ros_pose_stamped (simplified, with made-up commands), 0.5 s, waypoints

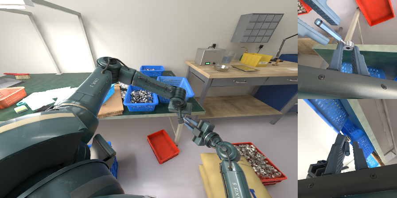R 529 148 88, 45 87 -20, -46 3 -89, 22. L 559 200 87, 49 -1 -87, -27 95 -16, 18. Camera 97 58 495, 63 55 -55, 65 -76 0
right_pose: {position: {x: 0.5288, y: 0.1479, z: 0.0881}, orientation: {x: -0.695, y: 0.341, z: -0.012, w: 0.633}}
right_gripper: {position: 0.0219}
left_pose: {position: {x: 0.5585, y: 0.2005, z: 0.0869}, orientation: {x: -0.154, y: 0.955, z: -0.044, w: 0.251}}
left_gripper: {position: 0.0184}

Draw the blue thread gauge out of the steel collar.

right_pose: {position: {x: 0.5287, y: 0.1477, z: 0.0890}, orientation: {x: -0.402, y: 0.662, z: 0.331, w: 0.540}}
right_gripper: {position: 0.0154}
left_pose: {position: {x: 0.5586, y: 0.2004, z: 0.0871}, orientation: {x: -0.154, y: 0.955, z: -0.044, w: 0.251}}
left_gripper: {position: 0.0003}
